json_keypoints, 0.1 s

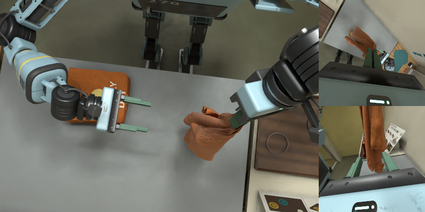R 447 -60 1167, 3 98 -21, 100 -1 8, 59. L 452 127 1424, 36 -25 -90, 35 -86 38, 2. Base. Camera 509 -16 2002, -11 -1 -99, -12 99 0
{"right": {"points": [443.5, -177.2, 1192.5, 408.0, -59.4, 1164.0, 486.5, -60.5, 1170.3]}, "left": {"points": [409.3, 157.5, 1531.6, 456.2, 117.4, 1428.1, 448.4, 136.7, 1419.5]}, "base": [0.0, 0.0, 0.000]}

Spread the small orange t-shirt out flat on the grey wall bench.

{"right": {"points": [443.1, -177.2, 1192.3, 407.5, -59.5, 1163.8, 486.0, -60.6, 1170.2]}, "left": {"points": [408.8, 156.4, 1531.8, 456.1, 118.1, 1427.9, 446.8, 133.8, 1419.8]}, "base": [0.1, 0.0, 0.000]}
